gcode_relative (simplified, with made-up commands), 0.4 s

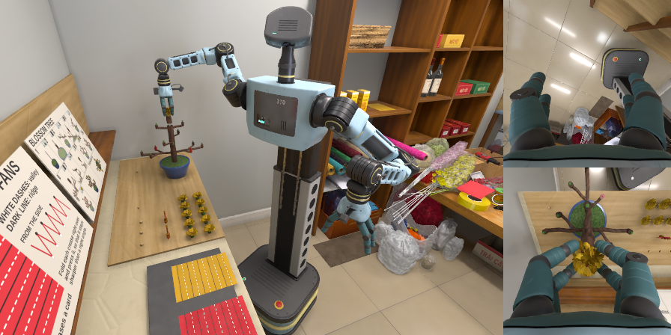R 181 -614 372, 0 0 -100, 47 88 0, 20, tips 19 -18 131, 19 18 131, -19 19 131, -19 -19 131. L 259 397 216, 0 0 -100, 0 -100 0, 112, tips 19 66 131, 19 -66 131, -19 -66 131, -19 66 131. Base. Camera 897 556 751, -68 -57 -47, -65 76 2

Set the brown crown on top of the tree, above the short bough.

T1 G91 G1 X-0.1 Y0.6 Z-8.6 A0.0 B0.0 C0.0 S5.1
T1 M100 (index) 1.0 0.0 0.0
T1 M100 (middle) 1.0 -0.2 -0.2
T1 M100 (ring) 1.0 0.0 -0.7
